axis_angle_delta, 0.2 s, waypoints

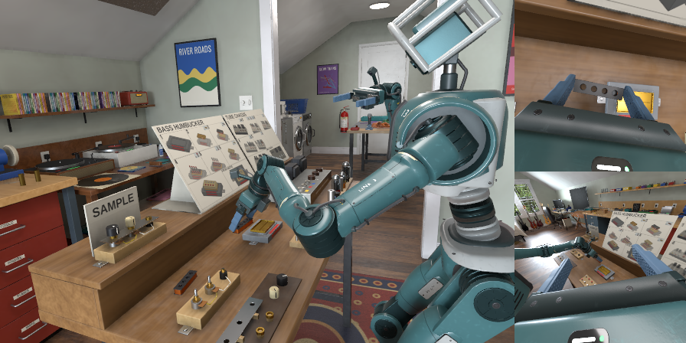R 314 -231 414, 65 75 -13, 76 -63 13, 110. L 567 139 81, 52 -9 -85, -11 -99 4, 87. Base. Camera 127 990 458, 40 -89 -23, -92 -40 -5

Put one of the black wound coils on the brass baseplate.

right position: 0.0 0.0 0.0
left position: -0.7 -5.4 0.4; rotation: 0.00 0.00 1.00 4.0; gripper: 7.7
base: 0.0 0.0 0.0
